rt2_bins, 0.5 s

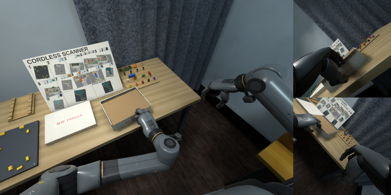R 433 -382 168, 0 -1 -100, 87 50 0, 30, tips 17 15 123, 26 78 124, 6 44 75, -13 40 66. L 483 -73 54, 59 30 -75, -73 -18 -66, 36, tips 16 -21 123, 26 -73 124, 6 -73 124, -13 -40 66. Base. Camera 127 -18 611, 66 -15 -74, -22 -97 0

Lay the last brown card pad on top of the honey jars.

0 128 128 128 128 128 128 175 128 128 128 128 128 128 128 128 128 128 128 128 142 133 130 128 128 128 159 128 128 128 128 128 128 128 128 128 128 128 128 128 128 128
